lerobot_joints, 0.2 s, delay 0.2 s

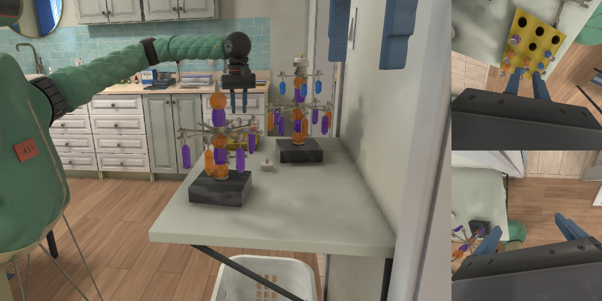R joints -24 133 33 93 128 -89 24, 731 -446 326, 0 0 -100, 0 -100 0, 110. L joints 115 58 -105 113 -76 91 -41, 694 304 116, 0 0 -100, -100 7 0, 26. Torso joints 475. Base. Camera 552 -799 345, 8 94 -32, 99 -9 -4
{"right_j1.pos": -23.8, "right_j2.pos": 132.9, "right_j3.pos": 32.9, "right_j4.pos": 93.3, "right_j5.pos": 128.4, "right_j6.pos": -89.0, "right_j7.pos": 24.2, "right_grip.pos": 100, "left_j1.pos": 115.2, "left_j2.pos": 58.3, "left_j3.pos": -104.8, "left_j4.pos": 113.3, "left_j5.pos": -75.6, "left_j6.pos": 91.0, "left_j7.pos": -40.5, "left_grip.pos": 23, "t1.pos": 475.2, "forward.pos": 0.0, "left.pos": 0.0, "turn_left.pos": 0.0}

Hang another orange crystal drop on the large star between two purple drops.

{"right_j1.pos": -23.8, "right_j2.pos": 132.9, "right_j3.pos": 32.9, "right_j4.pos": 93.3, "right_j5.pos": 128.4, "right_j6.pos": -89.0, "right_j7.pos": 24.2, "right_grip.pos": 100, "left_j1.pos": 114.3, "left_j2.pos": 58.4, "left_j3.pos": -105.0, "left_j4.pos": 113.7, "left_j5.pos": -76.3, "left_j6.pos": 90.2, "left_j7.pos": -40.7, "left_grip.pos": 23, "t1.pos": 475.2, "forward.pos": 0.0, "left.pos": 0.0, "turn_left.pos": 0.0}
